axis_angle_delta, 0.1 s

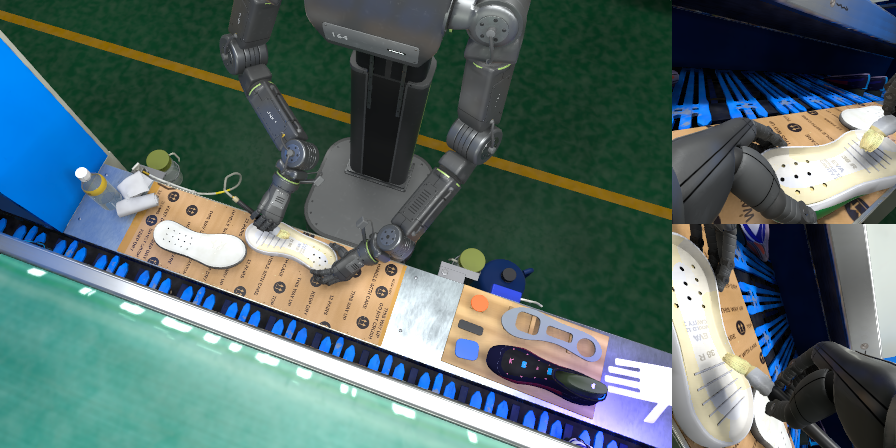R 428 -154 92, 29 -46 -84, 95 21 21, 9, tips 14 26 105, 18 49 106, 3 45 105, -10 44 101, -23 42 92. L 449 4 26, -13 -75 -65, -98 18 -1, 70, tips 13 3 104, 18 -80 106, 4 -81 105, -10 -80 102, -24 -79 91. Base. Camera 781 188 1252, -33 -14 -93, -34 94 -2

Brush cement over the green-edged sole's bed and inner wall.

right position: 0.5 -3.6 0.7; rotation: -0.93 0.28 -0.24 3.1; gripper: 0.0; thumb: -0.3 2.0 -0.7; index: -0.1 -1.2 -0.4; middle: 0.1 -0.7 -0.4; ring: -0.1 -0.1 0.0; little: 0.1 0.0 -0.1
left position: 0.0 -0.1 -0.1; rotation: -0.43 0.89 -0.15 0.5; gripper: 5.5; thumb: 0.0 -1.0 0.1; index: 0.0 0.6 0.1; middle: 0.0 0.3 0.1; ring: 0.0 0.2 0.0; little: -0.3 0.0 0.0
